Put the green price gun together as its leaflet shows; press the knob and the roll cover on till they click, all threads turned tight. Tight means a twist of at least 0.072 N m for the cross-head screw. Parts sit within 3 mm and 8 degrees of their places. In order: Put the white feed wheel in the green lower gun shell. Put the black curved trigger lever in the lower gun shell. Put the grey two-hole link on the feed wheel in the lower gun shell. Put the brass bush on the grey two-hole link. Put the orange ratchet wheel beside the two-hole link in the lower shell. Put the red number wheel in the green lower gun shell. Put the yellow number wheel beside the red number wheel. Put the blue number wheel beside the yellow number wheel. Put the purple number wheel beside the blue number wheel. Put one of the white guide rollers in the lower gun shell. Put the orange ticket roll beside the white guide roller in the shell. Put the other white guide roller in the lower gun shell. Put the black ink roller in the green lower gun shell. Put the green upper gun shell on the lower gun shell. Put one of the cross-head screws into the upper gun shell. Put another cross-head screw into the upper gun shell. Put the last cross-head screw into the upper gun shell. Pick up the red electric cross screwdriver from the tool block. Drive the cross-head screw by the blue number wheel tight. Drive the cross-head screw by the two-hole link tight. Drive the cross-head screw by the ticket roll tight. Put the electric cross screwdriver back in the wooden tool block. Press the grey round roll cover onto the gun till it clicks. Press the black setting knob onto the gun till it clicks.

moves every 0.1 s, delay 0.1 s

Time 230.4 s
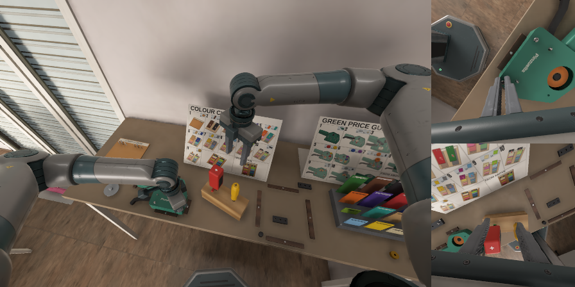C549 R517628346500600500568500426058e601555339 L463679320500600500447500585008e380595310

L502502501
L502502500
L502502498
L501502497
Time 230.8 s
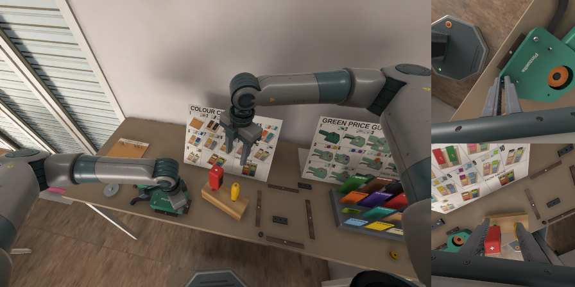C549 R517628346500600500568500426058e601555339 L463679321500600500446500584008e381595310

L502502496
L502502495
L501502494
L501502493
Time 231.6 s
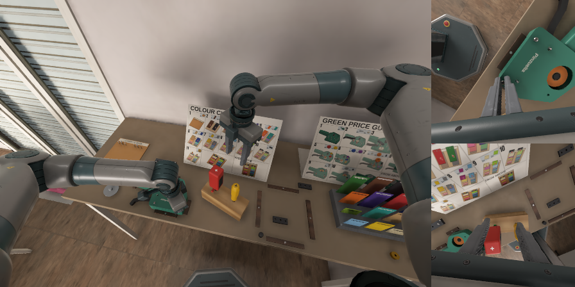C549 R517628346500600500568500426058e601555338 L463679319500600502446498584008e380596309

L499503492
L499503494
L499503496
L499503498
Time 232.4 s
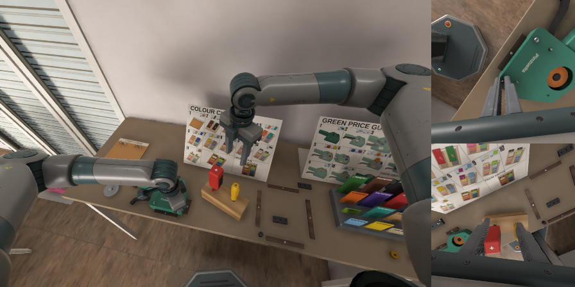C549 R517628346500600500568500426058e601555339 L462679320500600500447500585008e380595309

L499502501
hold
L498502501
L497502501
L497503501
L497502502
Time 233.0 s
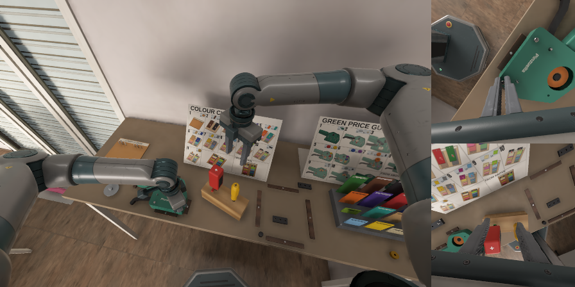C549 R517628346500600500568500426058e601555339 L462679320500600500447500585008e379595309

hold
L497503502
L497502501
L497502502
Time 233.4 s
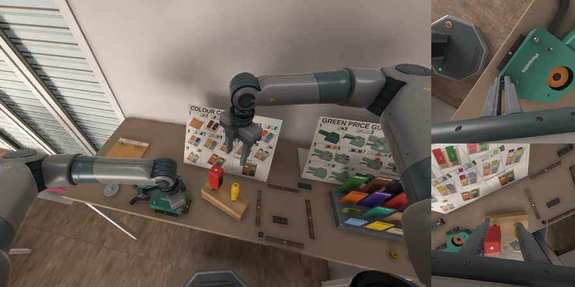C549 R517628346500600500568500426058e601555339 L462679321501600500447501585008e379595309

L498503503
hold
L498502504
L498502504
L499502504
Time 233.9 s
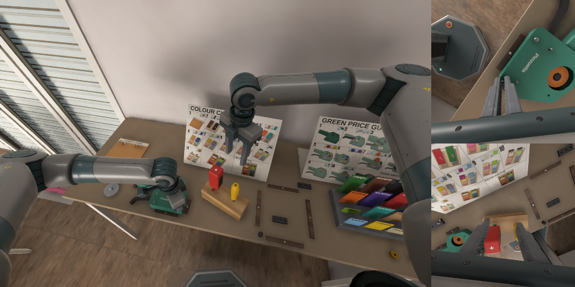C549 R517628347500600500568500426058e601555339 L462679321501600499447501585008e379595310

L500502505
L501502506
hold
L501502505
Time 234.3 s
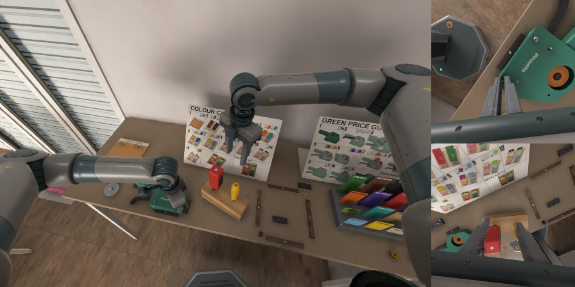C549 R517628347500600500568500426058e601555339 L463679322500600499447501585008e380595310

L500502503
hold
L500502501
L500501500
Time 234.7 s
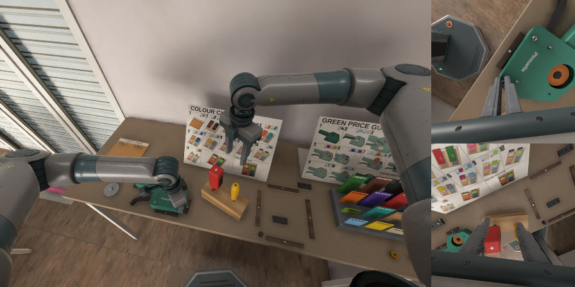C549 R517628347500600500568500426058e601555339 L463679322500600499447501584008e381595310

L500502499
L501502498
L501502497
L501502495
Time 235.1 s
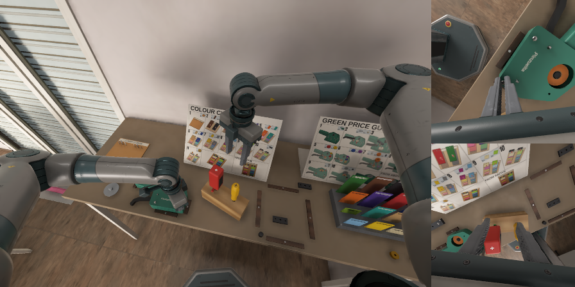C549 R517628346500600500568500426058e601555338 L463679321500600500446500584008e381596310

L501502494
L501502493
L501502492
L500502492
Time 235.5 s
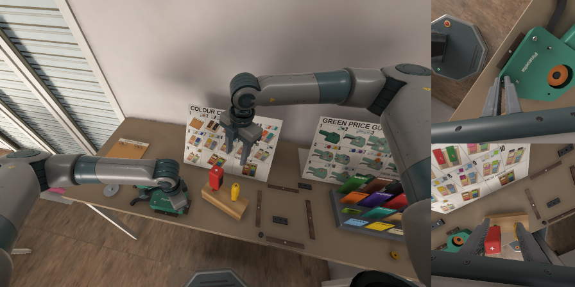C549 R517628346500600500568500426058e601555338 L463679320500600501446499584008e381596309

L501502492
hold
L500503492
L499503492
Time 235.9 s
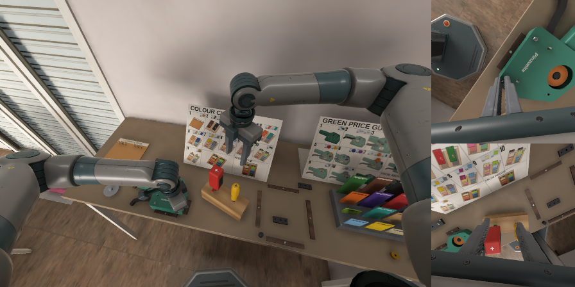C549 R517628346500600500568500426058e601555338 L463679320500600502446498584008e380596309

L499503493
L499503496
L499503498
L499503499
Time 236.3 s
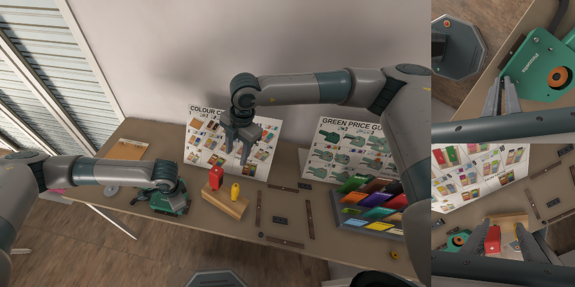C549 R517628346500600500568500426058e601555338 L462679320500600501446499584008e380596309

L498503500
hold
L498502501
L498502500
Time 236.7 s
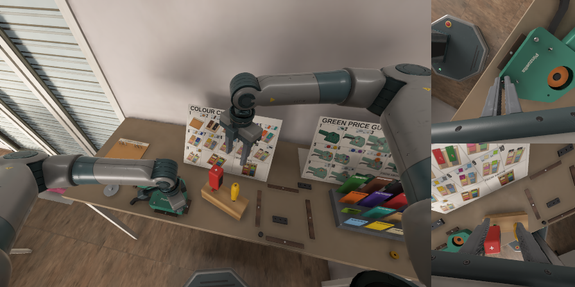C549 R517628346500600500568500426058e601555339 L462679320500600500447500585008e380596309

L497503500
hold
L496502501
hold
L495503502
hold
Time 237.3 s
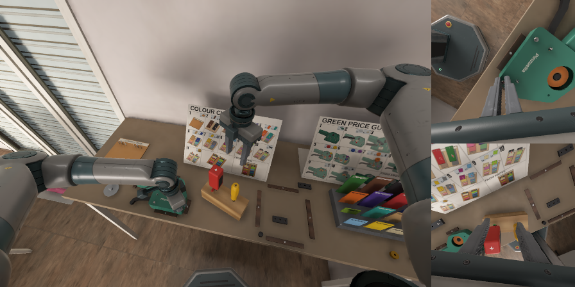C549 R517628346500600500568500426058e601555339 L462679320501600500447500585008e379595309

L497502502
hold
L496503504
L497503505
